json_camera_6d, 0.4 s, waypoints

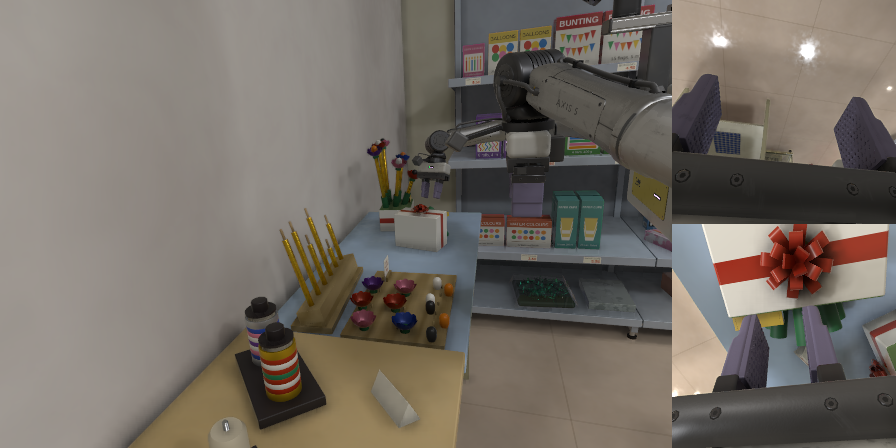R 316 -98 1407, -13 99 0, -81 -10 57, 31. L 285 -38 640, 9 95 30, 33 -32 89, 94. Base. Camera 525, -9 -95 -30
{"right": {"position": [0.316, -0.098, 1.407], "rotation": [-0.568, -0.076, -0.820, -0.813, -0.104, 0.573], "gripper": 0.031}, "left": {"position": [0.285, -0.038, 0.640], "rotation": [-0.938, -0.018, 0.347, 0.334, -0.317, 0.888], "gripper": 0.094}, "base": [0.000, 0.000, 0.000]}

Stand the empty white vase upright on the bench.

{"right": {"position": [0.357, -0.080, 1.444], "rotation": [-0.457, -0.501, -0.735, -0.809, -0.109, 0.578], "gripper": 0.089}, "left": {"position": [0.284, -0.038, 0.640], "rotation": [-0.938, -0.018, 0.347, 0.334, -0.316, 0.888], "gripper": 0.094}, "base": [0.000, 0.000, 0.000]}
